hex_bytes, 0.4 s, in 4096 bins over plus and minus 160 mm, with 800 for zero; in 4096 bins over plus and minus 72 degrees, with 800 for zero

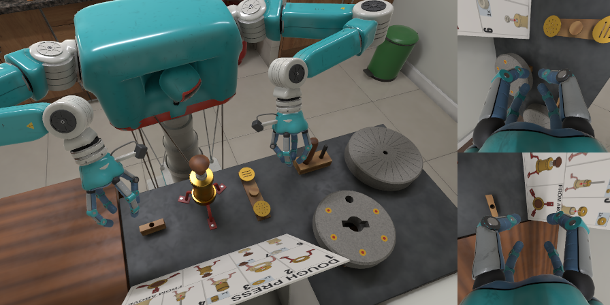R -224 557 259, 30 83 -47, -50 -28 -82, 58, tips 0 -36 123, 36 0 123, 0 36 123, -36 0 123. L 159 601 421, 12 84 -53, -91 31 29, 24, tips 0 19 123, 19 0 124, 0 -19 123, -18 0 123. Base. Camera 769, 0 81 59, 100 0 0

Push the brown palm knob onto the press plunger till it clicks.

7E580A81C800800800884800800800800800800800800800800800800800800800800800800CF5800800800800800800800800800800800800800800800
